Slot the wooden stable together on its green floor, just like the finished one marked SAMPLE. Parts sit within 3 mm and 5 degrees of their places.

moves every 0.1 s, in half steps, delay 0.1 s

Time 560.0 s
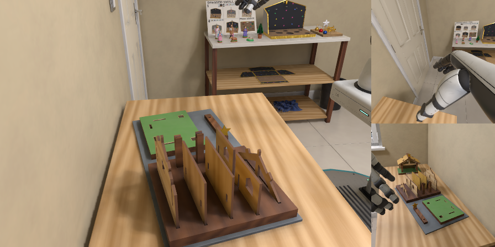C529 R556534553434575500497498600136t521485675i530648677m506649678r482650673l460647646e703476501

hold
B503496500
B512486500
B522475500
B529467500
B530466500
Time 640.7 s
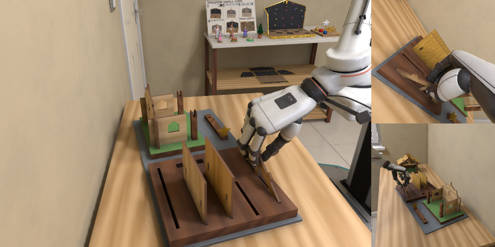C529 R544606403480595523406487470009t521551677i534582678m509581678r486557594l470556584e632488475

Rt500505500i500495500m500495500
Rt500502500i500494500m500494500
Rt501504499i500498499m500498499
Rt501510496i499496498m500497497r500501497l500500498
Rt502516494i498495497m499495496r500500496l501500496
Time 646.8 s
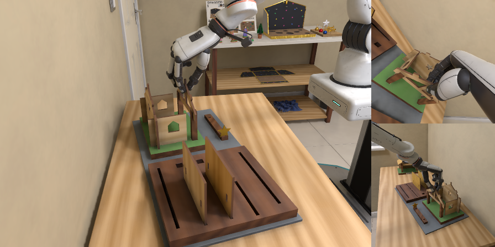C529 R498583474482595524405490470001t521555676i534577678m509577678r486561579l469560572e625478507

hold
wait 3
R502498504t501510497i499496499m499496498
R502498504498500499500t500502500i500499500m500499500
Rt500499500i500501500m500501500
Rt500499500i500501500m500501500
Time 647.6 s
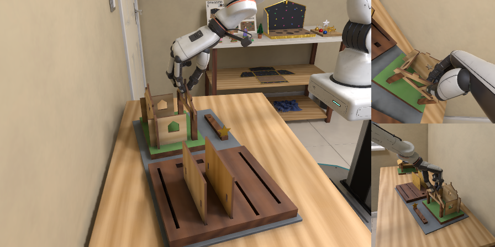C529 R498583474483596524405490470002t521554677i534578678m509578678r486561579l469560572e625478507

Rt500498499i500502499m500502499
Rt500498500i500503500m500503500
Rt500494500i500506500m500506500r500499502l500499502
Rt500496500r500500505l501496504
Rr500498506l500498506
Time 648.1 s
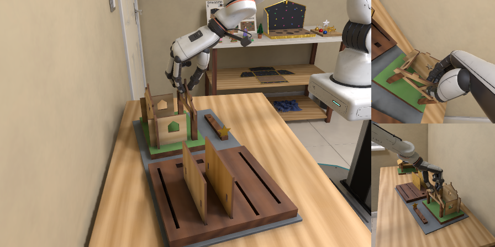C529 R498583474483596524405491470010t521551677i534582678m509582678r486561580l469559572e625478507

Rr500497510l502497505
R502492501l501499507
R502482501r500498506l501499506
R502468501r500500503
R503456499499500502500r500500502
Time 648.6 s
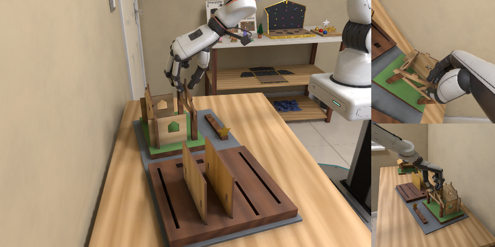C529 R498582474483596524405491470016t521548676i534585678m509585678r486557592l470555583e625478507

R507454493496500502500
R514462480494500501500l500500501
R517474461492500502500
R522484440488500504500
R528496424483500503500
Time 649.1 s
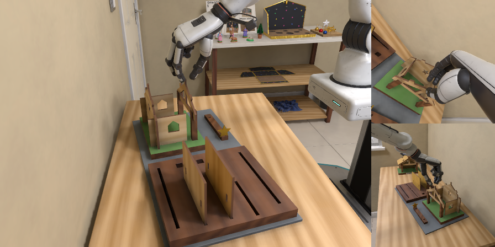C529 R500572469482596519405488471016t521548676i534585678m509585678r486557594l469555585e630476508

R528504414482500502500
R525508411483500500500
R522510408481498499500
R520512407480498498500
R519512409480498498500
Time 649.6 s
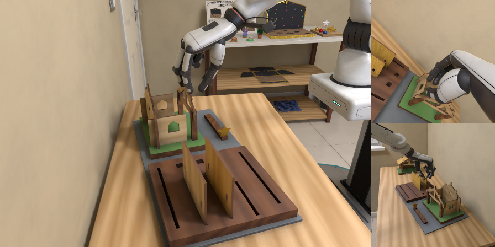C529 R506574441480598502405482473016t521548676i534585678m509585678r486557594l469555585e630477502

R518512408481498496500
R518512408482498495500
R517512409480500494500
R515512411480500494500
R515512411480498494500
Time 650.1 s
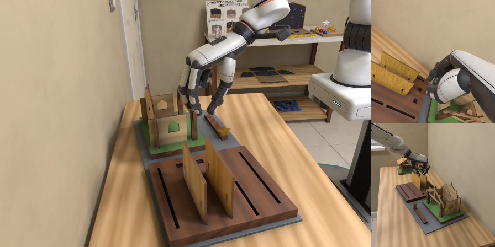C529 R511577417485598487405482476016t521548676i534585678m509585678r486557594l469555585e626480495

R516512417483498493500
R515512433485500494500
R513512446486500495500
R508512464490500498500
R506512480
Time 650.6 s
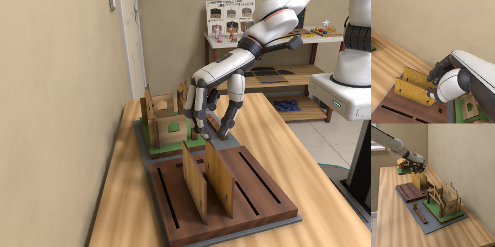C529 R515582393491596472404485477016t521548676i534585678m509585678r486557594l469555585e622486486

R505508493
R503500499497500501500
R501496503
hold
hold
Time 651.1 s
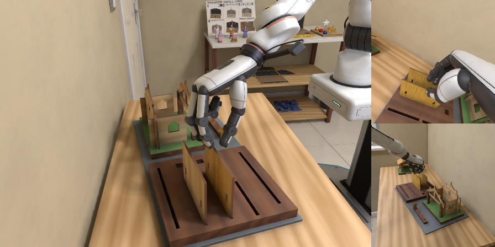C529 R515583391491595470404484478016t521548676i534585678m509585678r486557594l469555585e621487486

hold
R502504504
R502512504
R502524504501498498500
R503532502
R502532501
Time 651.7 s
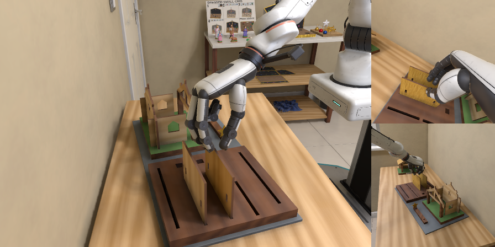C529 R515587391492595471404485477016t521548676i534585678m509585678r486557594l469555585e620488485

R503528502t500502500i500497500m500497500
R502518501t500504500i500495500m500495500
R501508503t500504500i500495500m500495500
R501502503t500504500i500495500m500495500
Rt500504500i500495500m500495500
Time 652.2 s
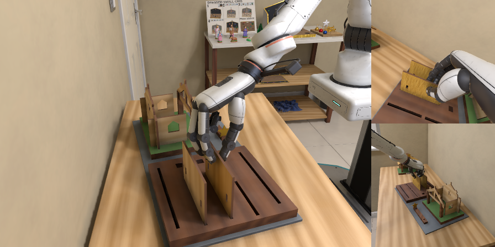C529 R515594391492595471404485477007t521552676i534580678m509580678r486557594l469555585e618490483

Rt500504500i500494500m500495500
Rt501500500i500499500m500499500
Rt501507497i499497498m499498498r500500498l501500498
Rt502514495i498495497m499495496r500500496l501501496
R502492501t502517494i498493497m499493496r500500496
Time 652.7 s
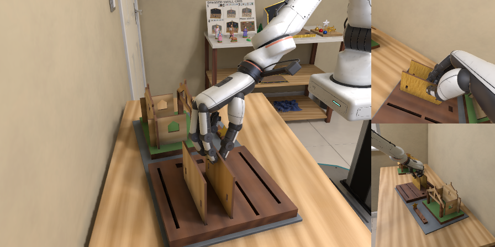C529 R515594391492595471404485477002t521553677i534577678m509577678r486557593l470555584e618490483

R502482501r500500496l501501496
R502470501i498492497r500500496l501501496
R501462503m500493497r499500496
R501464503r499501496l500501497
R502474504r500501496l500501497
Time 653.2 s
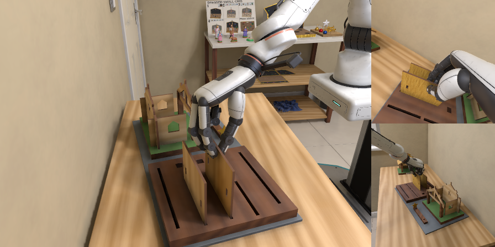C529 R515588391492595470404485477000t521555676i533576678m509577677r486557586l470557577e620488485

R503490502
Rt501515495r500501496l500501497
hold
hold
R501488506r499502499l500501499
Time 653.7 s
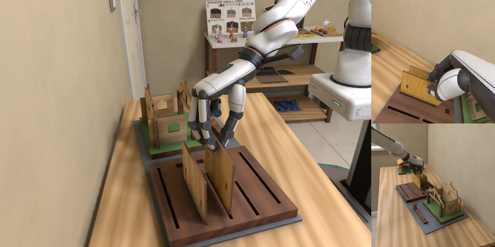C529 R515586391492595471404485477000t521555676i533576678m509577677r486559581l469559573e620488485

R498480510497502498500
R493472524496506492500
R487470537493508485500
R479470551489510480500
R477470562485512475500
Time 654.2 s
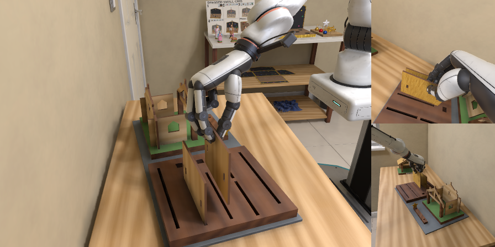C529 R514581396496595468402490481000t521555676i533576678m509577677r486560580l469560572e621486488

R475470568485514473500
R474474572484514470500
R474478572484514470500
R474478572484514470500
R474482572484514470500
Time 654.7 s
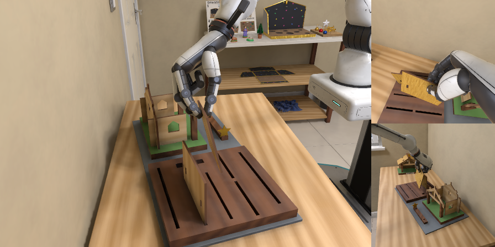C529 R508574413515587454401514494000t521555676i533576678m509577677r486560580l469560572e617485497

R474484572484516470500
R476486573484516470500
R476486573483514471500
R477490572483514471500
R478492570484516470500
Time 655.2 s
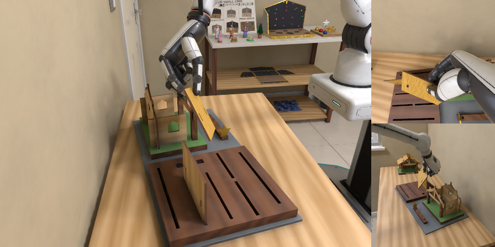C529 R502569431530572437409540503000t521555676i533576678m509576677r486560580l469560572e610487505

R477494572483516469500
R477496572482514470500
R480498571483514471500
R482498568483514471500
R482500568483514471500
